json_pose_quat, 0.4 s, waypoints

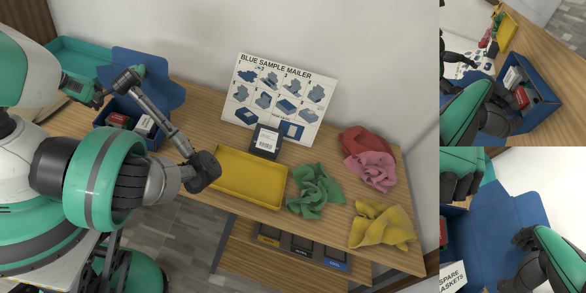R 537 -70 213, 45 -26 -85, 78 58 24, 70, tips 15 5 124, 21 90 125, 4 89 125, -13 89 121, -27 91 109. L 474 99 135, 43 -3 -90, 6 100 -1, 10, tips 16 -33 124, 21 -60 125, 4 -57 126, -13 -58 122, -28 -61 109. Base. Camera -229 -397 854, 67 1 -75, 17 -98 14
{"right": {"position": [0.537, -0.070, 0.213], "rotation": [0.272, 0.459, 0.846, -0.006], "gripper": 0.070, "thumb": [0.015, 0.005, 0.124], "index": [0.021, 0.090, 0.125], "middle": [0.004, 0.089, 0.125], "ring": [-0.013, 0.089, 0.121], "little": [-0.027, 0.091, 0.109]}, "left": {"position": [0.474, 0.099, 0.135], "rotation": [0.222, 0.027, 0.975, -0.010], "gripper": 0.010, "thumb": [0.016, -0.033, 0.124], "index": [0.021, -0.060, 0.125], "middle": [0.004, -0.057, 0.126], "ring": [-0.013, -0.058, 0.122], "little": [-0.028, -0.061, 0.109]}, "base": [0.000, 0.000, 0.000]}

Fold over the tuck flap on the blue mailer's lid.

{"right": {"position": [0.552, -0.065, 0.250], "rotation": [0.369, 0.327, 0.870, 0.001], "gripper": 0.061, "thumb": [0.015, 0.007, 0.125], "index": [0.021, 0.087, 0.125], "middle": [0.004, 0.085, 0.125], "ring": [-0.013, 0.085, 0.121], "little": [-0.028, 0.088, 0.109]}, "left": {"position": [0.472, 0.091, 0.110], "rotation": [0.221, 0.027, 0.975, -0.011], "gripper": 0.000, "thumb": [0.015, -0.040, 0.124], "index": [0.021, -0.051, 0.125], "middle": [0.004, -0.051, 0.126], "ring": [-0.013, -0.052, 0.122], "little": [-0.028, -0.053, 0.109]}}
